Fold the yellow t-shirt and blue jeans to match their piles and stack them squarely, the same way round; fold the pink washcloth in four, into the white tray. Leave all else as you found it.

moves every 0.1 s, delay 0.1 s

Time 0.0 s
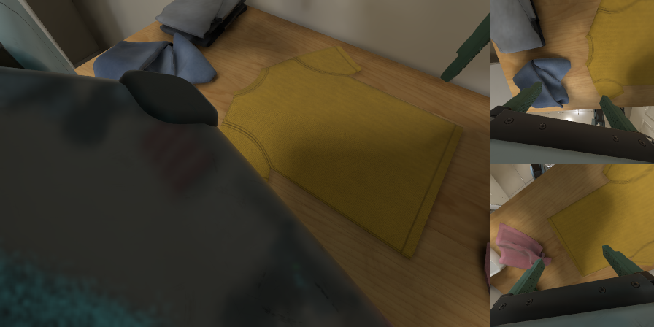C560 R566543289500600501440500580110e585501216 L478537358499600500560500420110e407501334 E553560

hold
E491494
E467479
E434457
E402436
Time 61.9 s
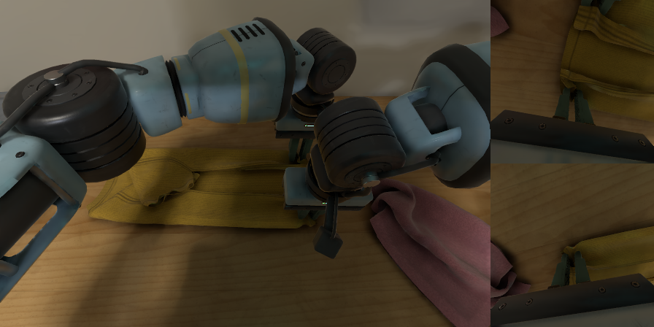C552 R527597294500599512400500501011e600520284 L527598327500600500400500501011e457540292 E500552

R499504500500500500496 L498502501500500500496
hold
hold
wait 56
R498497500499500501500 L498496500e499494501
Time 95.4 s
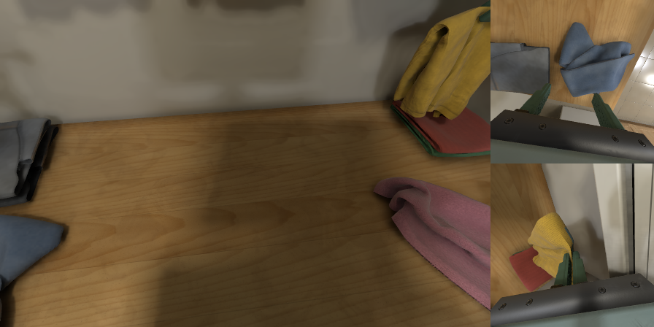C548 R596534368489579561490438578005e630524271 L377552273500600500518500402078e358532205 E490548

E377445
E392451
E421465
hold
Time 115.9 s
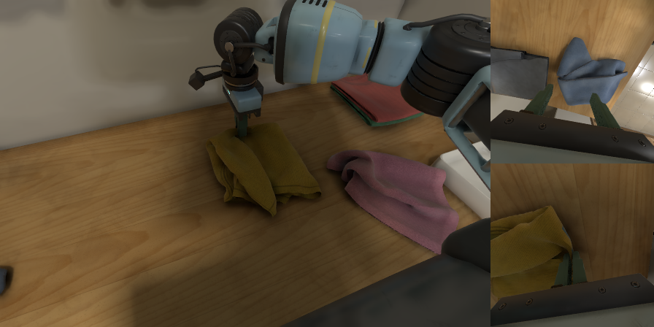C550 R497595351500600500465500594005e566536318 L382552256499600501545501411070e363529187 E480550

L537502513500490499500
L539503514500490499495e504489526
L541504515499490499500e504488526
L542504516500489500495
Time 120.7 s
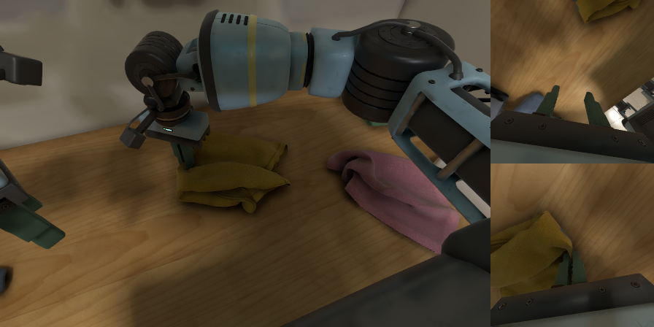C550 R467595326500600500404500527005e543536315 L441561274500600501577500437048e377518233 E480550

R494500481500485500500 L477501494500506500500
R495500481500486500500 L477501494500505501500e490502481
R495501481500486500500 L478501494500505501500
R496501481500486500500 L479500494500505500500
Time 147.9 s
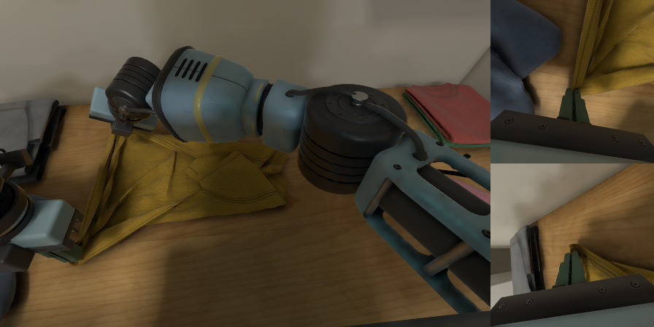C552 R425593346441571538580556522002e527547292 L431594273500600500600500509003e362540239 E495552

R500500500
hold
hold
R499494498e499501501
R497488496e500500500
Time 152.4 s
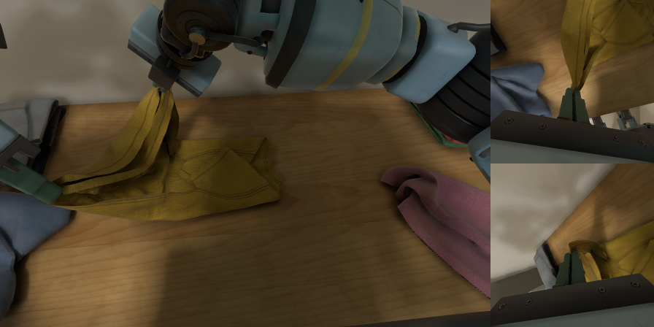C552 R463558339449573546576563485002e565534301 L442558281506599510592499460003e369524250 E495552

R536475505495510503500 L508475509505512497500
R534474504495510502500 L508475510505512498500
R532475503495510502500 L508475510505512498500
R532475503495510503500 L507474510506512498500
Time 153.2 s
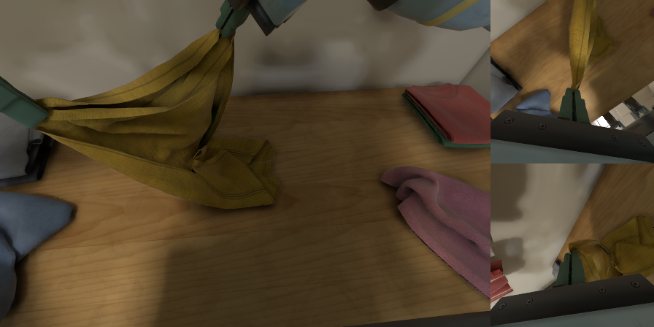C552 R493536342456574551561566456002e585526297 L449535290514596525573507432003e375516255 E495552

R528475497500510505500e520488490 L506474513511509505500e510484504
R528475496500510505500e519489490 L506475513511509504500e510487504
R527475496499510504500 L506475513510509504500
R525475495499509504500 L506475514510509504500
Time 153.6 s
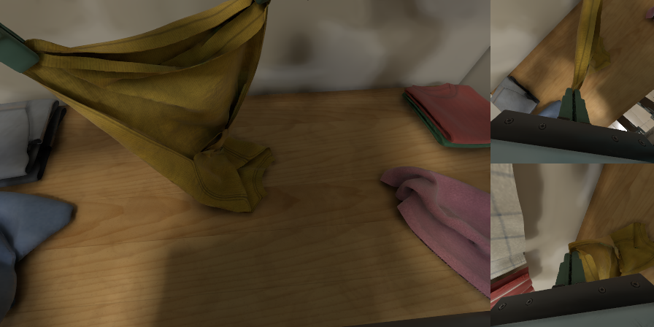C552 R505524341458570557548571448002e594521293 L452524296512591538561523425003e379510257 E495552

R523476494500509505500 L506476514511509504500
R522477494500510505500 L506476513511509504500
R520476494500510504500 L505476513511509504500
R517477494500509504500 L504477512510508504500
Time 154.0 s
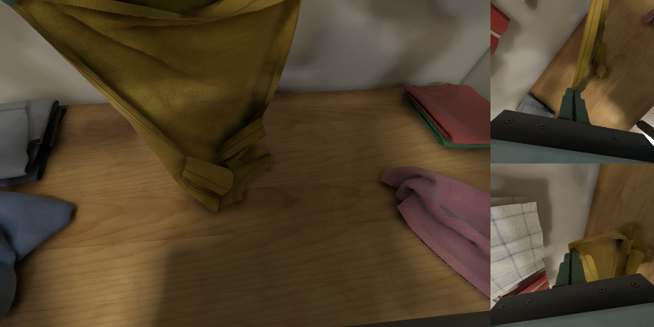C552 R516514338462568563534573441002e600517290 L455513302513585550549539422003e383506259 E495552

R514478494501508505500 L503478512510507504500
R513479495502507505500 L504478512510506504500
R512479495502507505500 L504479512510504504500e505491499
R511480495502506504500 L503480511510503504500e505490498
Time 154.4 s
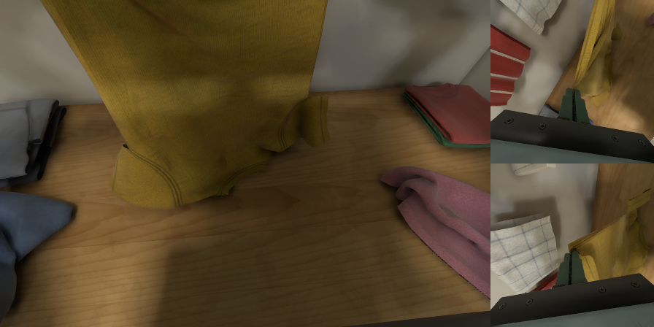C552 R523504336465564568522576439002e603513287 L456503307514578561537553424003e386503260 E495552

R510481495503505504500 L503480510510503504500
R509481495503505504500 L503481511509503503500
R509483495502505504500 L502482511509503503500
R508483495502504504500 L502483510509503503500
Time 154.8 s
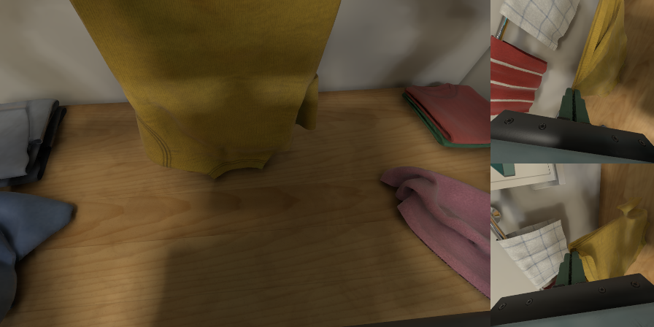C552 R527495333467560573512579440002e605510285 L458495312513569571530565430003e388500260 E495552

R507484495502504504500 L502484509508502503500
R506484495502504504500 L502484509508502503500
R505485496502504504500 L502485508507502503500
R504486496502504504500 L501486508507502503500
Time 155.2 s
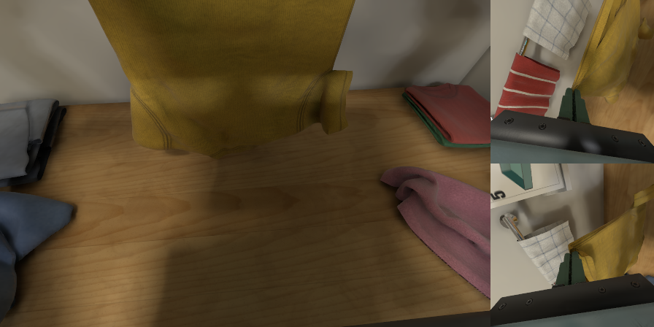C552 R530488331468556577503582442002e606507283 L459487317513561578524575438003e389498260 E495552

R503488496502504503500 L501488508507502503500
R503488496502503503500 L501489507506502502500
R502489496502503503500 L500489506506502502500
R502491496502503502500 L500490505505502502500
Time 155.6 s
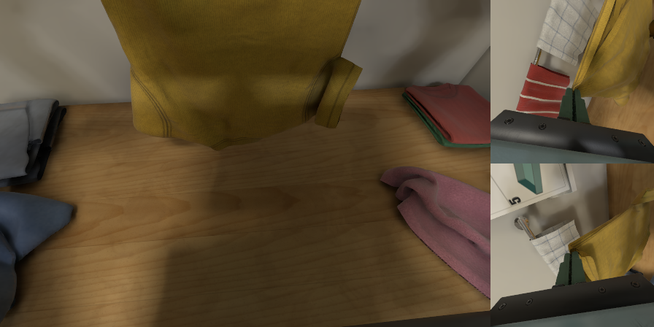C552 R532482329469552580496583445002e606505282 L459482320513554583519581445003e390497260 E495552

L500494503503501501500
R500498499 L500498501
hold
hold
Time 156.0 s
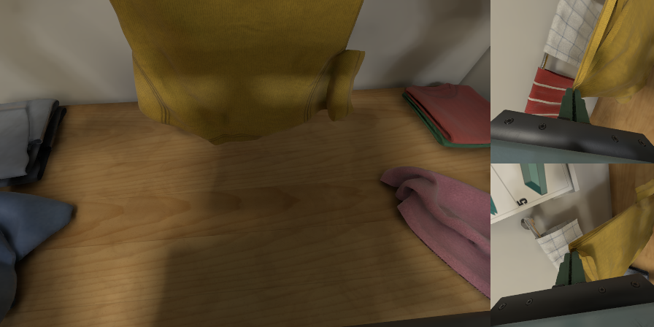C552 R532480328471550582493584446002e605504281 L460479321514550585517584448003e391497260 E495552

L500500500
E500491
E500468
E500437
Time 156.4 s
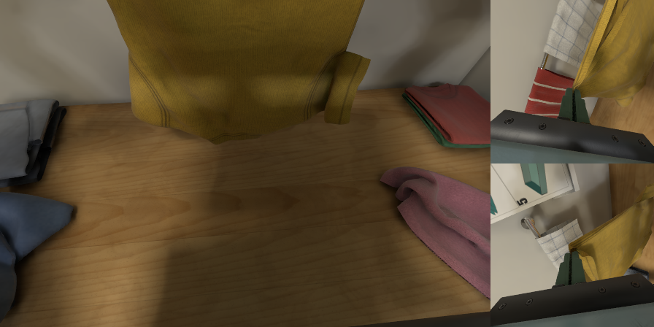C552 R532480328470550582493584446002e605504281 L460479321514550585517584448003e391497260 E495552

E500411
E509412
E524442
E523472
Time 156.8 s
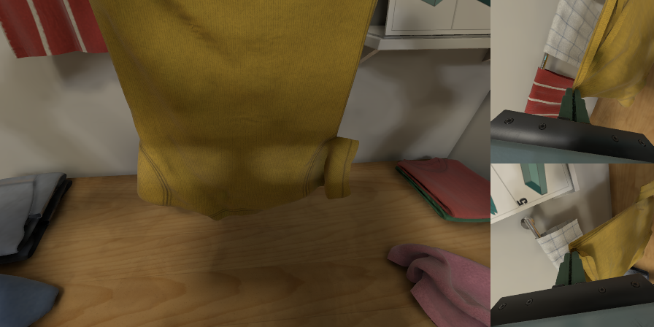C534 R533487324471550582493584446002e606511277 L460487318514550585517584448003e391505257 E495534

hold
hold
hold
hold
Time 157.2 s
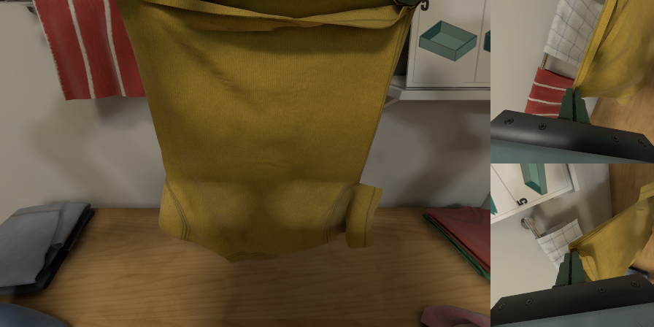C528 R540490321477550584489584447002e609514268 L467489320521550584513584447003e394507265 E500528

hold
hold
hold
hold
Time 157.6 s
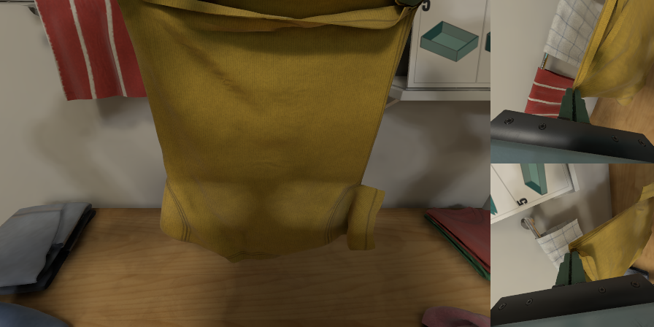C528 R541490321477550584488584447002e609514268 L468489320521550584513584447003e394507265 E500528

hold
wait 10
B497500500
B489500500
B478500500
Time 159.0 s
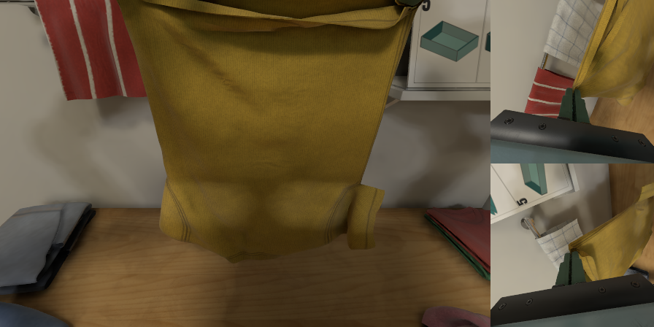C528 R541490321477550584488584447002e609514268 L468490320521550584513584447003e394507265 E500528

B467500501
B458500501
B450501500
B443501500
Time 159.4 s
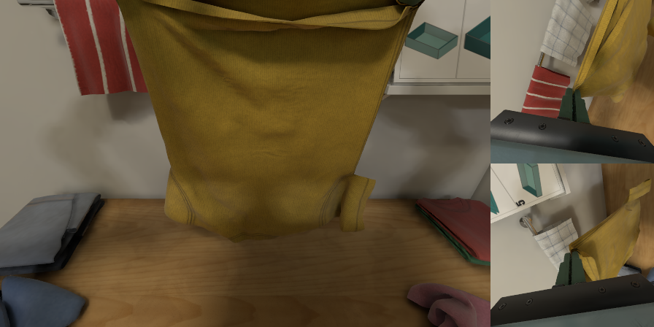C528 R541490321477550584488584447002e609514268 L468489320521550584513584447003e394507265 E500528

B439500501
B435500501
B433501501
B434501501
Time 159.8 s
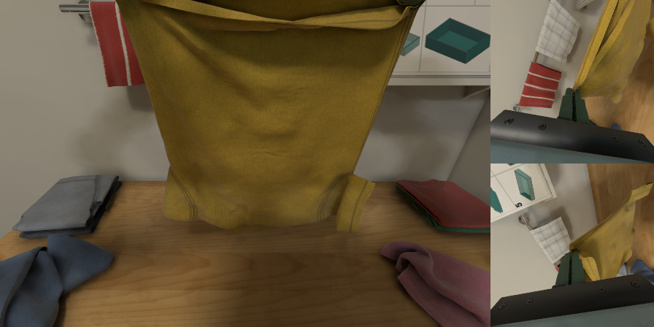C528 R541490321477550584488584447002e609514268 L468489320521550584513584447003e394507265 E500528

B436500501
B440500501
B444501501
B451501500
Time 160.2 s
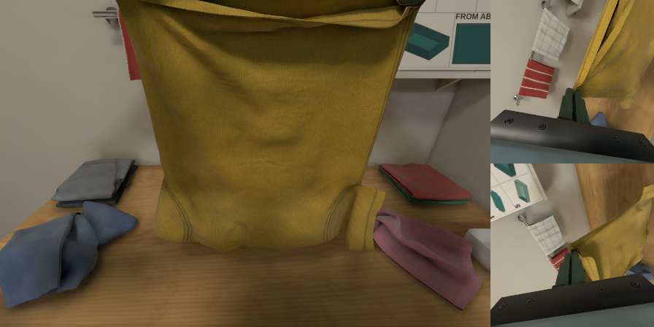C528 R541490321477550584488584447002e609514268 L468489320521550584513584447003e394507265 E500528

B458500500
B467500500
B477500500
R500501503 B488500500
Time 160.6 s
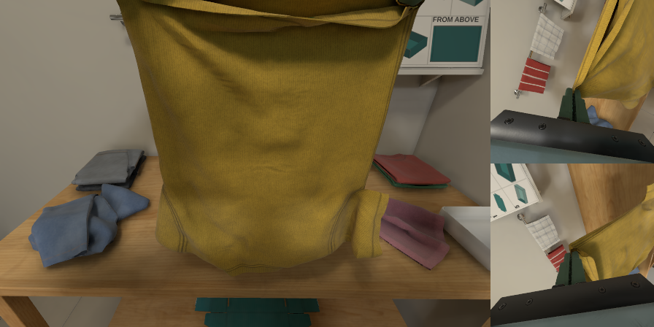C528 R541490321477550584488584447002e609514269 L468489320521550584513584447003e394507266 E500528

hold
hold
hold
hold
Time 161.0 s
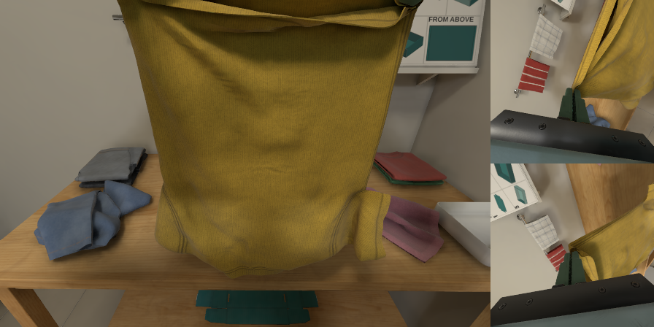C528 R541490321477550584488584447002e609514268 L468489320521550584513584447003e394507265 E500528

hold
hold
hold
hold
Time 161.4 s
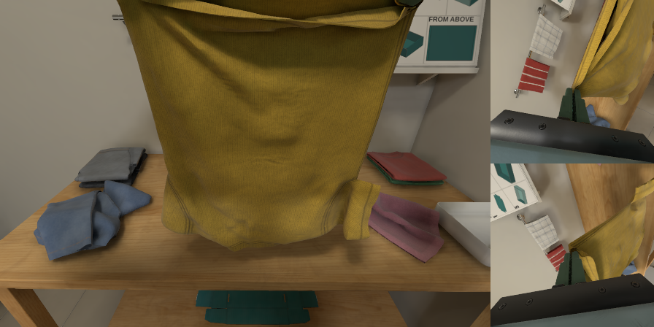C528 R541490321477550584488584447002e609514268 L468489320521550584513584447003e394507265 E500528

hold
hold
hold
hold
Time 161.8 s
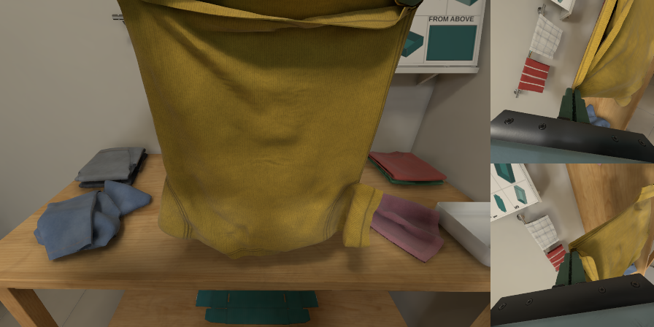C528 R541490321477550584488584447002e609514268 L468489320521550584513584447003e394507265 E500528

hold
hold
hold
hold
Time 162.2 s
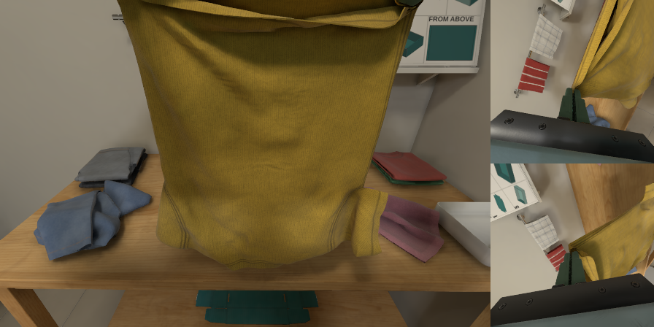C528 R541490321477550584488584447002e609514268 L468489320521550584513584447003e394507265 E500528

hold
hold
hold
hold
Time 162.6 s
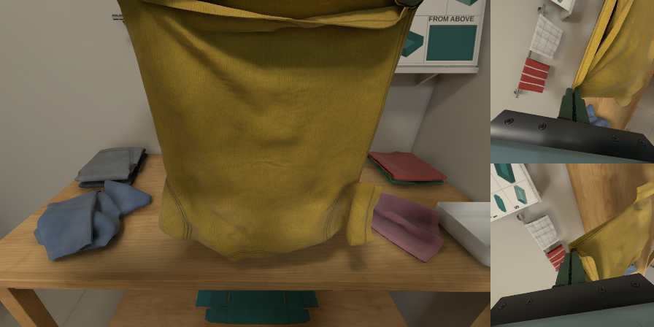C528 R541490321477550584488584447002e609514268 L468489320521550584513584447003e394507265 E500528

hold
hold
hold
hold
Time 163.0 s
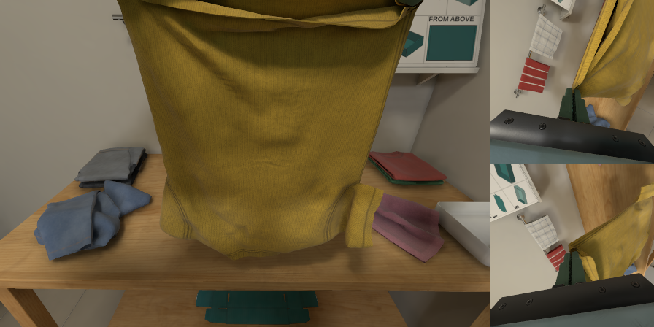C528 R541490321477550584488584447002e609514268 L468489320521550584513584447003e394507265 E500528

hold
hold
hold
hold
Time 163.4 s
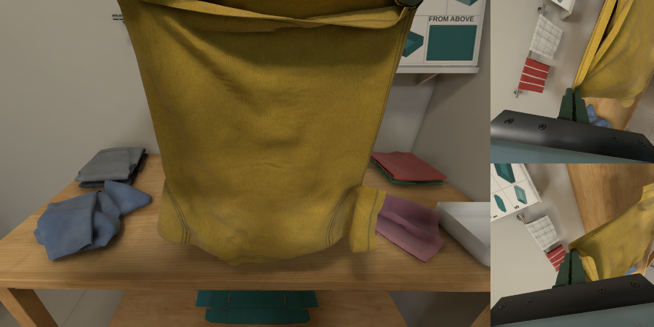C528 R541490321477550584488584447002e609514268 L468489320521550584513584447003e394507265 E500528

hold
hold
hold
hold
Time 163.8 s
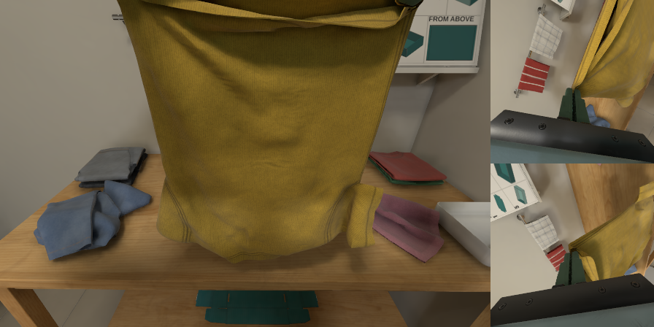C528 R541490321477550584488584447002e609514268 L468489320521550584513584447003e394507265 E500528

hold
hold
hold
hold
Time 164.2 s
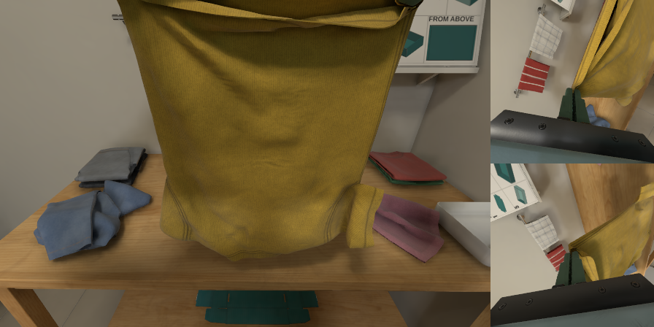C528 R541490321477550584488584447002e609514268 L468489320521550584513584447003e394507265 E500528

hold
hold
hold
hold
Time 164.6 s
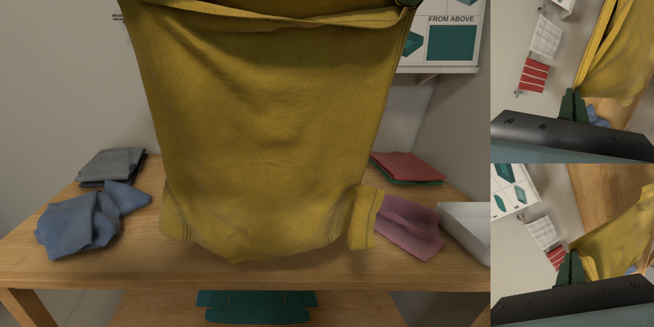C528 R541490321477550584488584447002e609514268 L468489320521550584513584447003e394507265 E500528

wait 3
E500502
E500506
E500507
hold
hold
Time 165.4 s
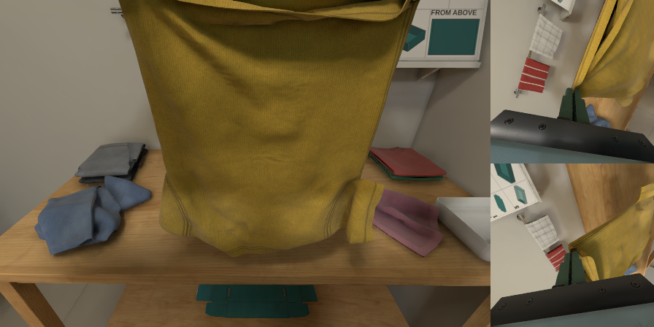C529 R541489321477550584488584447002e609513268 L468489320521550584513584447003e394507265 E500529

hold
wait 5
R500508500499499502500 L499508500499501498500
R500517500498498504500 L499516501499503497500
R499521501498498505500 L499522503498504496500
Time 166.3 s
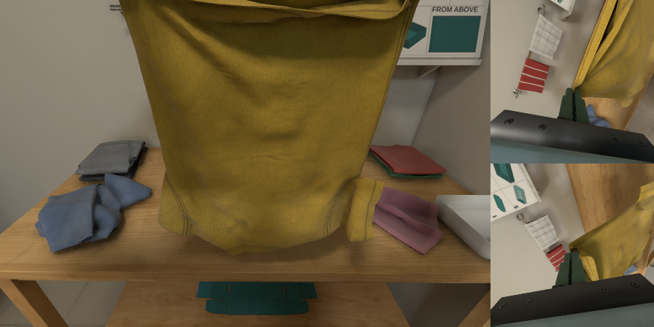C530 R541491321476550583488584446002e610514268 L467490320522550584513583446003e393508265 E500530

R499522501498498505500 L499523503498504495500
R500524502498498505500 L498523505498503495500
R500524504498498504500 L498524507498503496500
R499524511 L499524513
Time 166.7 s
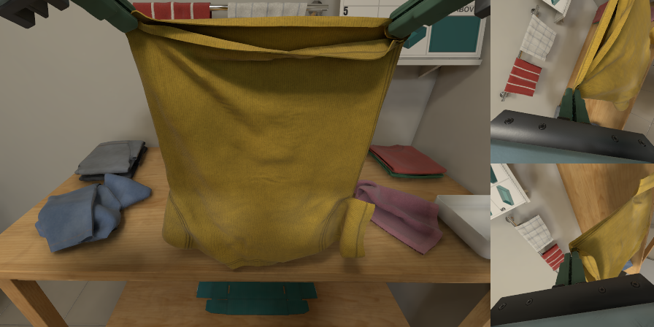C530 R540501322470550581484581444002e615522268 L467500322530551581516581443003e388516266 E500530

R499524518 L499524519
R500524525 L499524525e498513504
R500522530 L500523529e499514505
R500520530 L500521529e502512506
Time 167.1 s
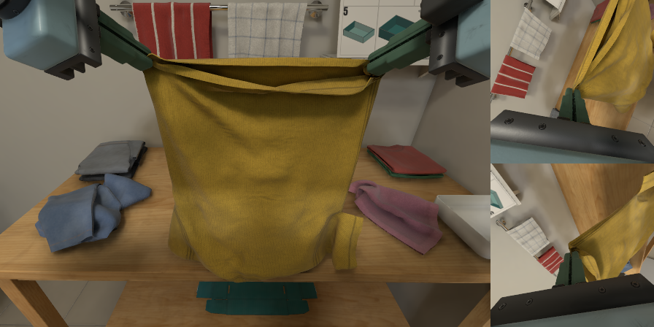C530 R540511329468551580483580442002e616530270 L467511329533551579516580442003e385523268 E500530

R500520530 L500520530
R500518530501500501500e498510504 L500519529501500499500
R501518530 L500518529
R501517529501500501500 L500517530
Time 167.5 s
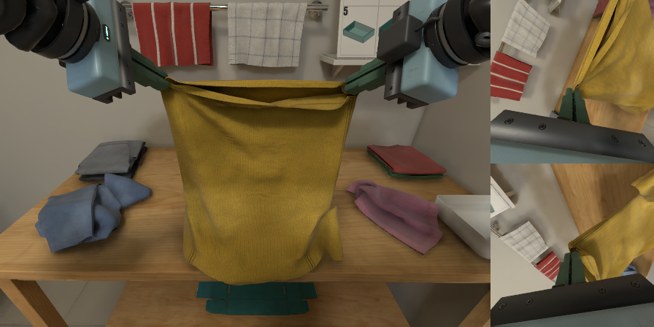C530 R540520342468551580483580442002e615535272 L467520342533551579517580442003e386529271 E500530

R501516529 L500516530
R501514530501500501500 L500515530501500499500
R500513529 L500513529
R500512528501500501500 L500512528501500499500
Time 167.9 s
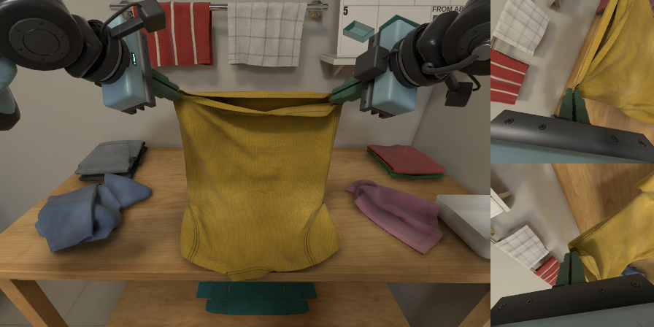C530 R540527355467550580482580443002e612540275 L467527355534550580517580442003e390534274 E500530

R500510526 L500510527e510503506
R501509525500500501500 L500509525
R501508523500500501500 L500507523501500499500
R501506521501500501500 L500507521
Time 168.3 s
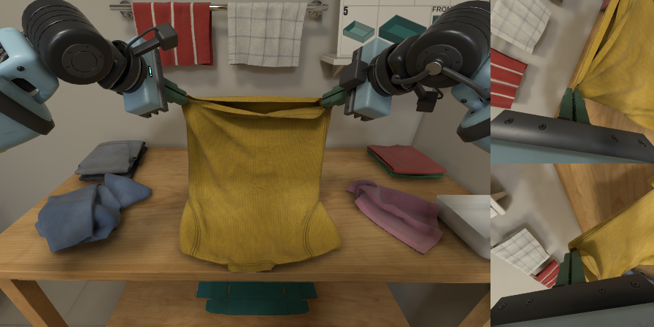C530 R540532367466549580482580443002e608543279 L467532367534549580518580443003e394536278 E500530

R500504518 L500504518
R500502510 L500502510
hold
hold
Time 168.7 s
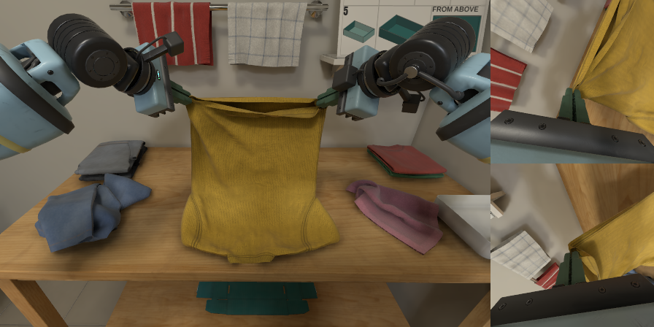C530 R540534375466548581481581444002e604544281 L467534375535549580518580443003e398538280 E500530

hold
hold
E500510
E500531
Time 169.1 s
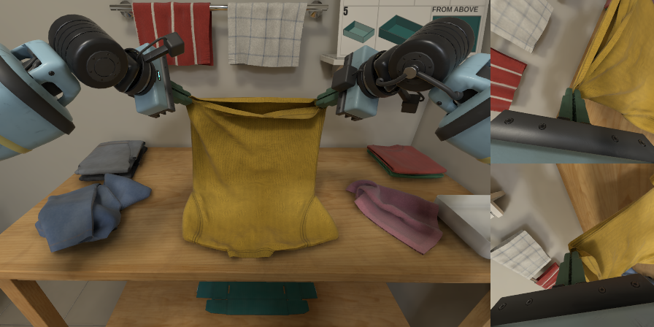C530 R540534375466548581481581444002e604544281 L467534375535549580518580443003e398538280 E500530

E500553
E500561
E500547
hold
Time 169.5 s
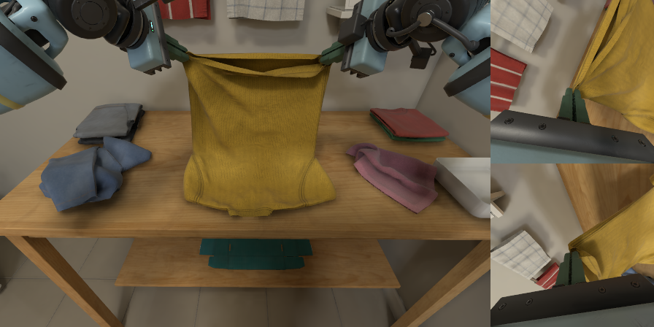C540 R540529376466548581481581444002e605539282 L467529376535549580518580443003e398533281 E500540

hold
hold
hold
hold
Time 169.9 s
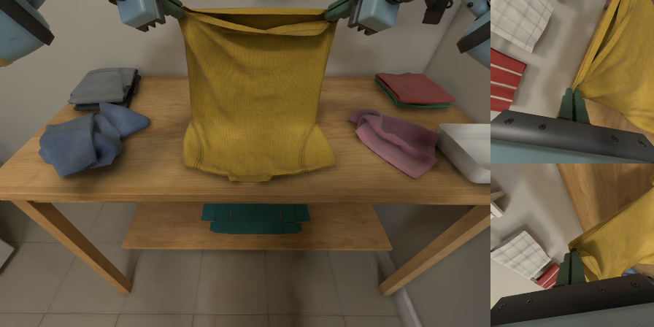C545 R540527377466548581481581444002e605537283 L467527377535549580518580443003e398531283 E500545

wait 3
R500500499e503496498 L500500499 B501500500
R500500497e503497498 L499500497 B503500500
R500499497 L499500497 B504500500
R500500497 L500499497 B504500500
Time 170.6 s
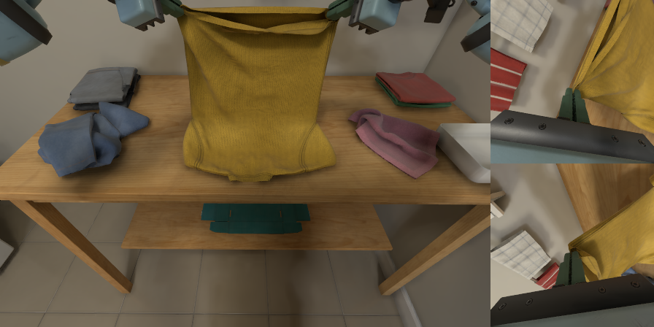C545 R540527376466548581481581444002e605536282 L467527376535548580518580444003e397531282 E500545

R500501495 L500501495 B505500500
R500499494 L499499493 B506499500
R500500494 L499500493 B507499500
R500501493 L499501493 B507500499
